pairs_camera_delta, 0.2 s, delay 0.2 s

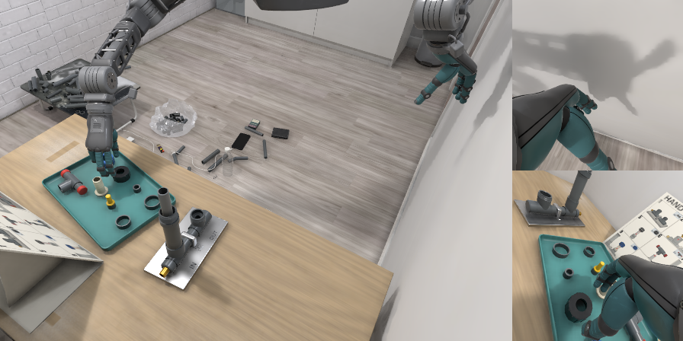R -397 -21 986, -5 70 71, 4 71 -70, 60, tips 15 9 125, 24 84 125, 7 84 126, -10 40 66. L 428 -166 822, -11 69 71, -97 9 -24, 96, tips 15 12 123, 21 -106 124, 4 -106 125, -13 -107 122. Base. Camera 766, 5 -70 -71

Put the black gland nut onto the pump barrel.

R: position x=+10 y=+14 z=+11 rotation rx=+0.0 ry=+0.1 rz=+0.1 index index_x=+0 index_y=+0 index_z=+0 middle middle_x=+0 middle_y=+0 middle_z=+0 ring ring_x=+0 ring_y=+0 ring_z=-1 | L: position x=+0 y=+0 z=+0 | base forward=+0 left=+0 turn_left=+0.0
